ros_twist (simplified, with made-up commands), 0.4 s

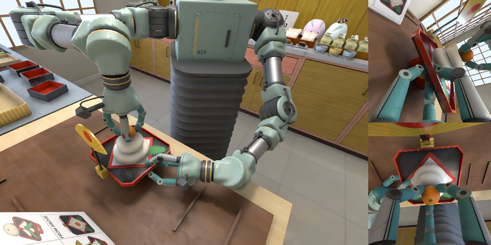R 432 -292 164, 0 0 -100, -97 -22 0, 33, tips 0 -20 145, 21 11 146, -25 15 145. L 480 -233 75, -24 -96 -13, -4 -12 99, 0, tips 0 11 145, 5 -5 145, -5 -4 146. Base. Camera 816 -183 515, -77 10 -63, 8 100 5

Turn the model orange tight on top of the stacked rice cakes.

right_twist: {linear: {x: -0.009, y: -0.003, z: -0.001}, angular: {x: 0.00, y: 0.00, z: -1.97}}
right_gripper: {position: 0.018}
right_thumb: {thumb_x: 0.000, thumb_y: -0.001, thumb_z: -0.001}
right_index: {index_x: 0.000, index_y: 0.000, index_z: 0.000}
right_middle: {middle_x: 0.001, middle_y: 0.000, middle_z: -0.001}
left_twist: {linear: {x: -0.010, y: 0.008, z: 0.000}, angular: {x: 0.00, y: 0.00, z: 0.14}}
left_gripper: {position: 0.039}
left_thumb: {thumb_x: 0.000, thumb_y: 0.000, thumb_z: 0.000}
left_index: {index_x: 0.000, index_y: 0.000, index_z: 0.000}
left_middle: {middle_x: 0.000, middle_y: 0.000, middle_z: 0.000}
cmd_vel: {linear: {x: 0.000, y: 0.000}, angular: {z: 0.000}}
